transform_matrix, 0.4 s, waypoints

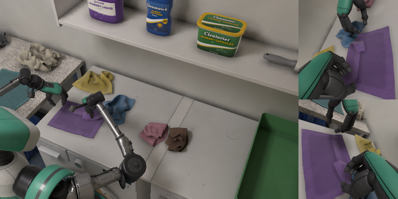R 533 -35 936, 1 0 -100, 59 81 1, 25, tips 15 28 124, 21 67 126, 4 68 126, -12 69 122, -27 71 109. L 522 147 936, 1 -1 -100, -66 76 -1, 27, tips 15 -26 124, 21 -68 125, 4 -68 125, -12 -69 122, -27 -70 109. Base. Camera -224 -719 2066, 62 30 -72, 44 -90 0
right matrix: -0.805 0.593 0.015 0.533 0.593 0.805 0.001 -0.035 -0.011 0.009 -1.000 0.936; gripper: 0.025; thumb: 0.015 0.028 0.124; index: 0.021 0.067 0.126; middle: 0.004 0.068 0.126; ring: -0.012 0.069 0.122; little: -0.027 0.071 0.109
left matrix: -0.755 -0.655 0.014 0.522 -0.656 0.755 -0.007 0.147 -0.006 -0.015 -1.000 0.936; gripper: 0.027; thumb: 0.015 -0.026 0.124; index: 0.021 -0.068 0.125; middle: 0.004 -0.068 0.125; ring: -0.012 -0.069 0.122; little: -0.027 -0.070 0.109
base: 0.000 0.000 0.000

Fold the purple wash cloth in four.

right matrix: -0.801 0.598 0.010 0.497 0.598 0.801 -0.001 -0.056 -0.009 0.005 -1.000 0.922; gripper: 0.027; thumb: 0.015 0.026 0.124; index: 0.021 0.068 0.126; middle: 0.004 0.068 0.125; little: -0.027 0.070 0.109
left matrix: -0.752 -0.660 0.010 0.476 -0.660 0.752 -0.007 0.150 -0.003 -0.012 -1.000 0.923; gripper: 0.026; index: 0.021 -0.067 0.125; middle: 0.004 -0.069 0.125; ring: -0.013 -0.068 0.122
